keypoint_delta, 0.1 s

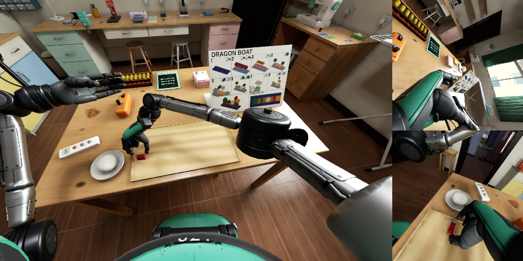R -226 466 250, 5 94 -33, -99 0 -14, 25, tips 15 19 125, 15 75 125, 6 43 74, -10 40 66, -21 39 60. L -254 213 348, 99 -13 3, -2 -37 -93, 96, tips 15 12 123, 21 -106 124, 4 -106 125, -13 -107 122, -28 -104 102. Base. Head -2 44. Camera 513, 0 79 61, 100 0 0

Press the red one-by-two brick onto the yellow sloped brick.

R502513492500501500500501501t500500500i500500500m500500500r500500500l500500500 L500500500 B500500500
